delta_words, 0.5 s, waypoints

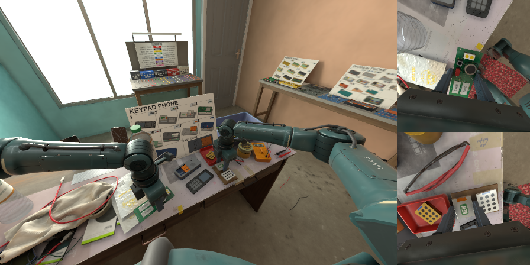R 111 499 426, -1 100 0, 45 0 -89, 41. L -142 439 223, 0 100 -1, 68 -1 -74, 49. Base. Head -14 36. Camera 530, 0 59 81, 100 0 0

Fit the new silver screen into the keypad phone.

R left 4 up 21 near 2 cw 7 close 4 L right 0 close 5 B500500500
